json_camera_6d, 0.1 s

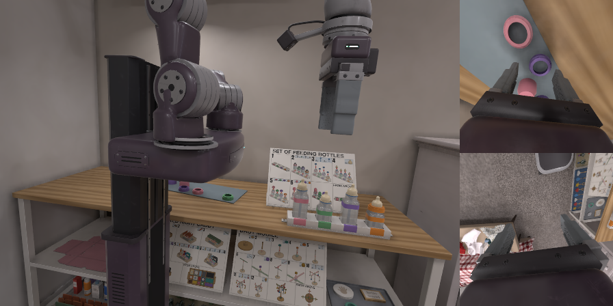R 168 -46 402, -6 98 17, 18 -16 97, 94. L -234 137 1345, -6 98 17, -90 2 -43, 70. Base. Camera 455, 5 -98 -17
{"right": {"position": [0.168, -0.046, 0.402], "rotation": [-0.982, -0.085, 0.166, 0.178, -0.161, 0.971], "gripper": 0.094}, "left": {"position": [-0.234, 0.137, 1.345], "rotation": [0.422, 0.179, -0.889, -0.905, 0.023, -0.425], "gripper": 0.070}, "base": [0.000, 0.000, 0.000]}

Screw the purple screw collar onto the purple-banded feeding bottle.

{"right": {"position": [0.163, -0.049, 0.403], "rotation": [-0.983, -0.080, 0.167, 0.178, -0.160, 0.971], "gripper": 0.094}, "left": {"position": [-0.238, 0.138, 1.347], "rotation": [0.423, 0.177, -0.889, -0.905, 0.027, -0.425], "gripper": 0.070}, "base": [0.000, 0.000, 0.000]}
